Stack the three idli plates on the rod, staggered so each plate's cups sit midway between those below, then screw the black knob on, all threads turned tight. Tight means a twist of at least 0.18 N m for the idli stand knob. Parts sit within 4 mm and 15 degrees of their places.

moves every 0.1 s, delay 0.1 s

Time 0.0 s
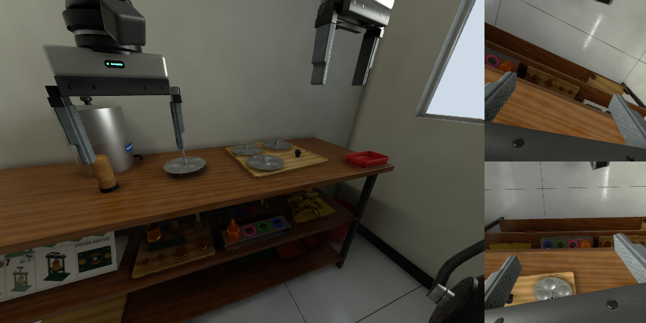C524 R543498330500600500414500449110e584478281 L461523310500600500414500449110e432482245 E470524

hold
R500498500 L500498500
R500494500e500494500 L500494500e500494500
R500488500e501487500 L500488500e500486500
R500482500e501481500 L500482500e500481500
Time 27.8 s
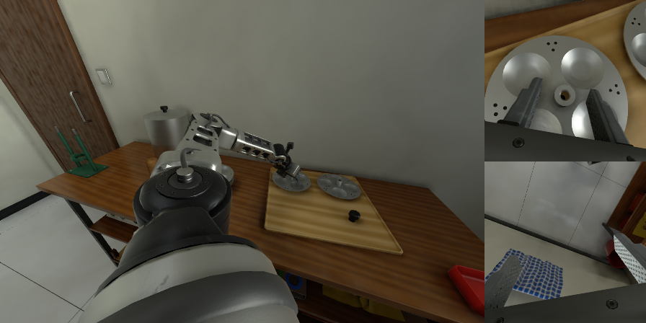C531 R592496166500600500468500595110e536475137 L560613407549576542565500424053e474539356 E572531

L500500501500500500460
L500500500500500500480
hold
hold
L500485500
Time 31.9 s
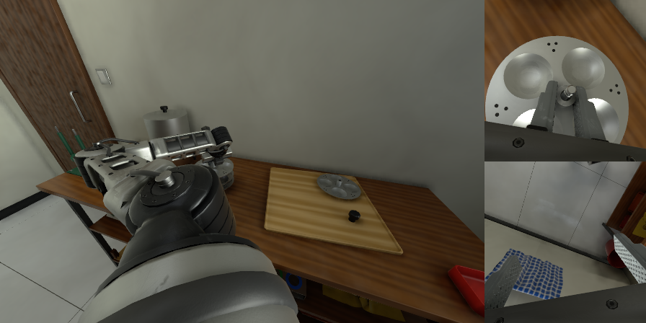C531 R592496166500600500468500595110e536475136 L468594402472576558590500544020e427548326 E572531

L500505500
hold
hold
L500500500500500500533
hold
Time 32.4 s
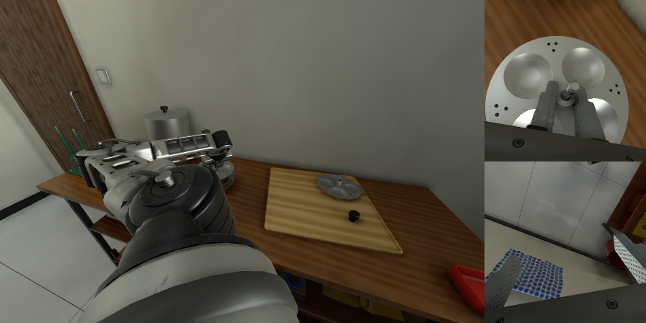C531 R592496166500600500468500595110e536475136 L468595402472576558590500544020e427548326 E572531

hold
hold
hold
hold
L502485497
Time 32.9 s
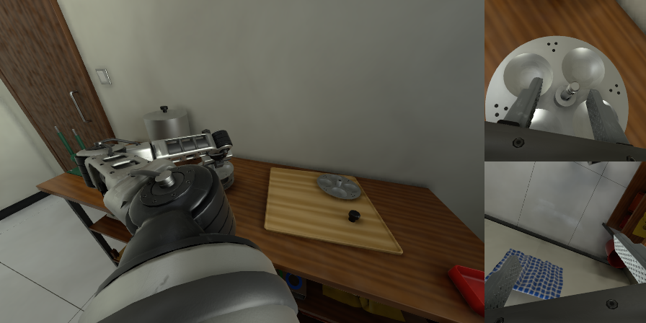C531 R592496166500600500468500595110e536475136 L468595402472576558590500544053e427548326 E572531

L504470493e500498500
L508459490499501500500e500498501
L514457490498502500500e504495507
L531472493497507500500e513495517
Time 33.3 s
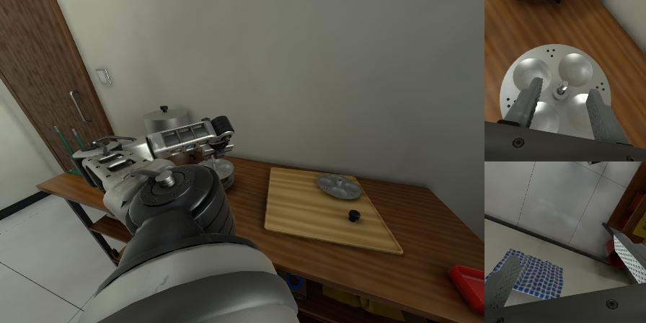C531 R592496166500600500468500595110e536475137 L471581399473577558590500543053e426547326 E572531

L548491496495512500500e521496525
L556503499494515500500e524495527
L557508499494516500500e526495526
L557509499495516500500
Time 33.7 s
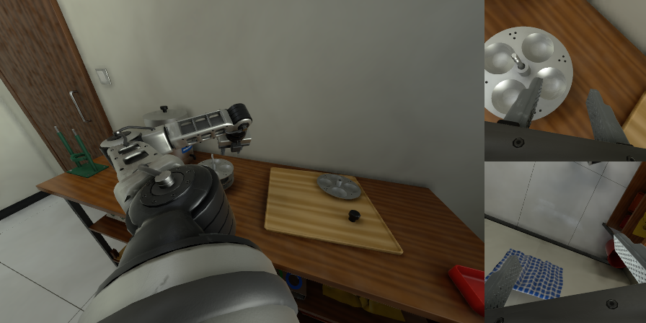C531 R592496166500600500468500595110e536475137 L491577397483581556597502526053e434544335 E572531

L556509499496516499500
L556510499496517499500
L556509499497517499500
L557508499497517499500
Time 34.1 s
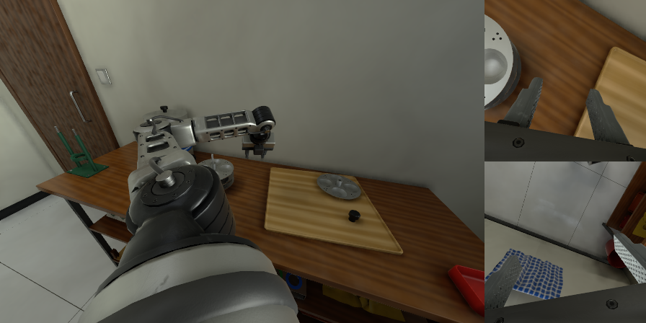C531 R592496166500600500468500595110e536475137 L519582397499585553600503498053e450540348 E572531

L557508499498517498500
L557509498499517498500
L556508498500517498500
L556508499500517498500
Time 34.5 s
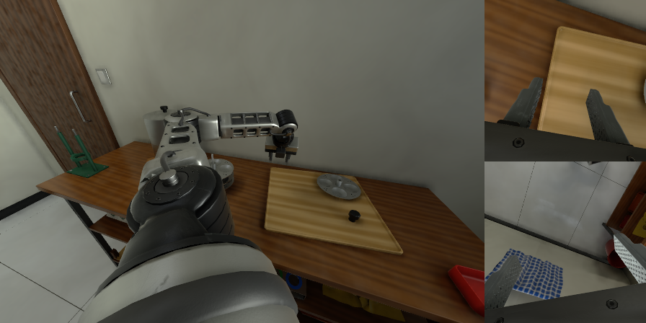C531 R592496166500600500468500595110e536475137 L541585397512586550597501475053e462537353 E572531

L556508499501517498500
Re501500500 L556508499501517497500e538494505
L556507499502516497500
L557506500503516497500
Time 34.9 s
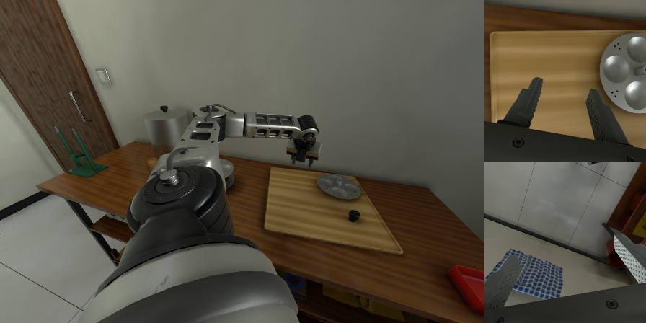C531 R592496166500600500468500595110e536475136 L569589396529585545586498449053e483534357 E572531

L556509499503517497500
L556509500504516497500
L554510500505515496500
L550511499505514496500
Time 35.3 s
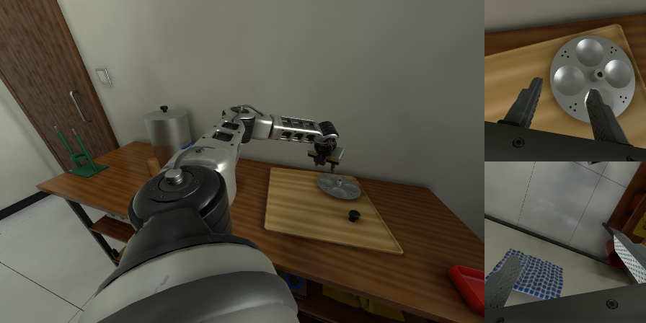C531 R592496166500600500468500595110e536475136 L591593396541582541573498432053e497535356 E572531

L543511499505512497500
L533508500504509498500
L522505501503506498500
L511503501501504499500
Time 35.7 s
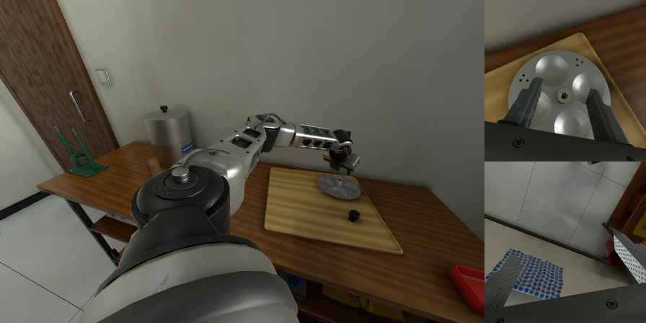C531 R592496166500600500468500595110e536475136 L608597396550578539561500421053e512539352 E572531

L504501501
hold
hold
L499512500501499499500
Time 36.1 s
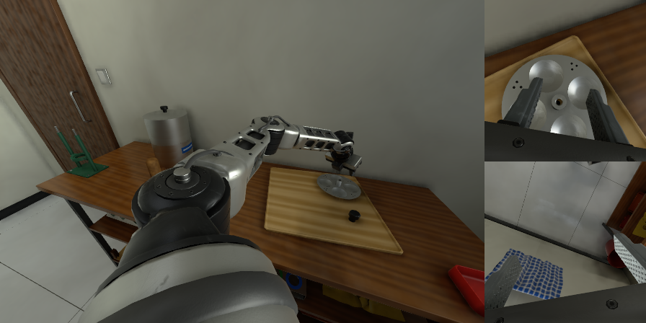C531 R592496166500600500468500595110e536475136 L610598396551577538559500419053e515540351 E572531

L499523500
L499528500
L500526501
L500521500e506507496
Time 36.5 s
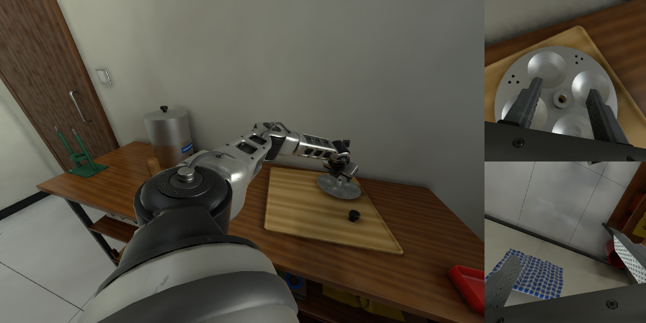C531 R592496166500600500468500595110e536475136 L609607396552576539560500420053e516544350 E572531

L500515499e504504497
L499508500e502502499
hold
hold
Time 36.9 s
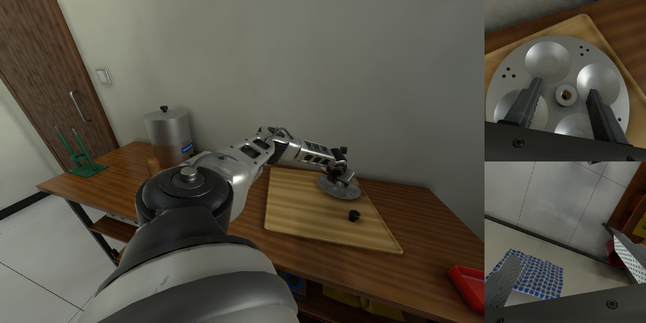C531 R592496166500600500468500595110e536475136 L609613396552576539560500420053e518546349 E572531

L500499500500500500460
L500499500500500500460
L500500500500500500460
L500500500500500500479
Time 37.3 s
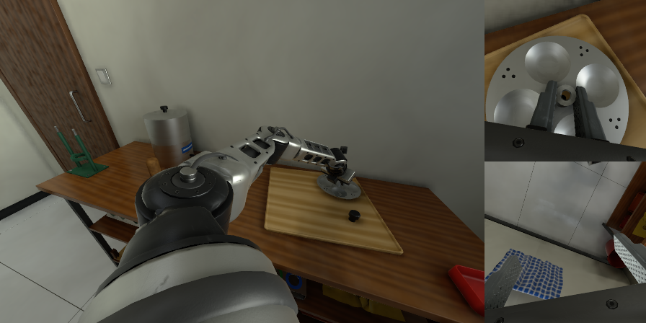C531 R592496166500600500468500595110e536475137 L609613396552576539560500420020e518546349 E572531

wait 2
L500485500
L499469500
L492457501500498500500
L481456501500496500500
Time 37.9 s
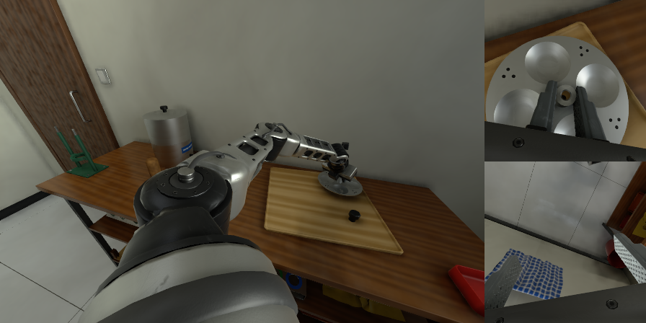C531 R592496166500600500468500595110e536475136 L609604396552576539560500420020e514541351 E572531

L465465503500492500500
L452478504500488500500
L445485504500486500500
L444487504500486500500
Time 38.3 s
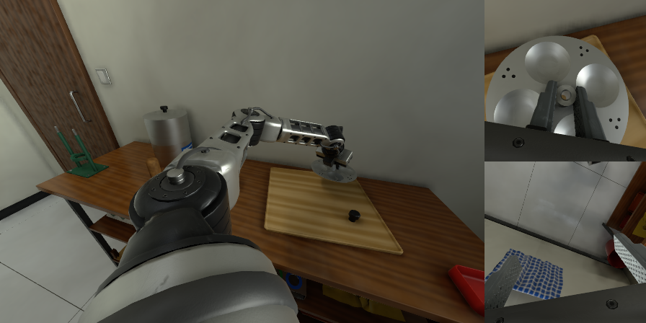C531 R592496166500600500468500595110e536475137 L595591397547576545569501427020e500536355 E572531

L444487504499486500500
L445487504499486500500
L444486504500486500500
L444486504500486500500
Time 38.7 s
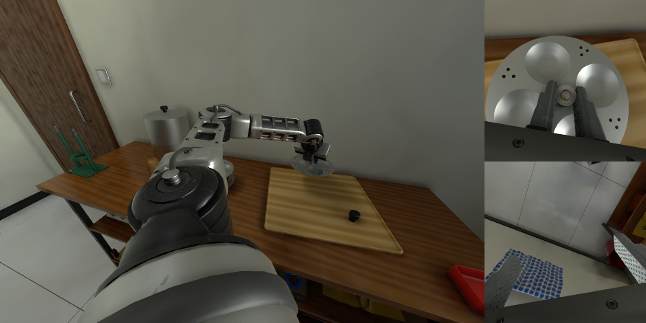C531 R592496166500600500468500595110e536475137 L571585398537576553582500443020e480535356 E572531

L444486503500486500500
L444487503500486501500
L444486504500487501500e462508486
L444486503500487500500e464512484
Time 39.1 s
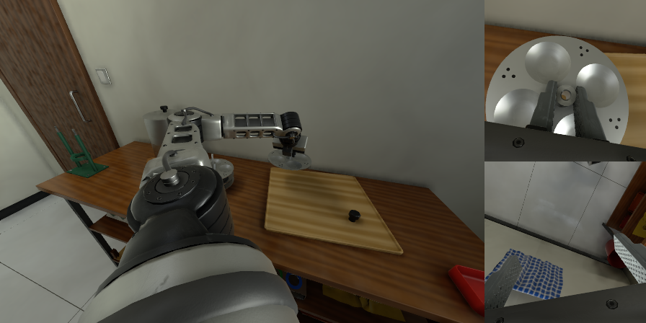C531 R592496166500600500468500595110e536475137 L547579399525576560592500461020e462537353 E572531

L444487503500486500500
L444487503500486500500
L443487503500486501500
L443488503499486501500
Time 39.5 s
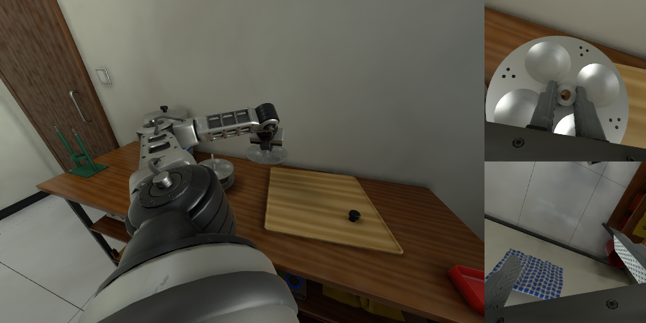C531 R592496166500600500468500595110e536475136 L522573400513576564598500481020e446542345 E572531

L443491503499486500500e473509478
L443495502500486500500e474511476
L442500502500486500500e476510475
L443503502500486501500e478508475
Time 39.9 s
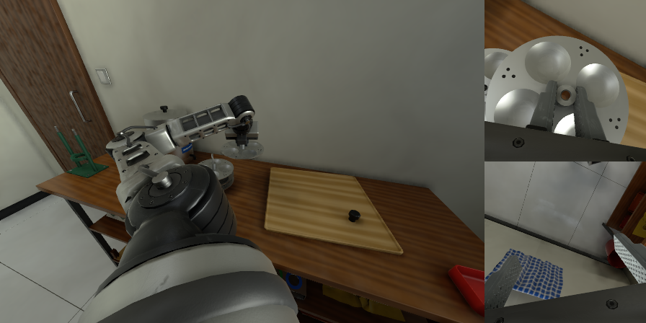C531 R592496166500600500468500595110e536475136 L497569401499576565600500502020e435546335 E572531

L449505502500487501500e481506477
L456506502500489500500e485504480
L467505501500492500500e490504485
L479502501500494500500
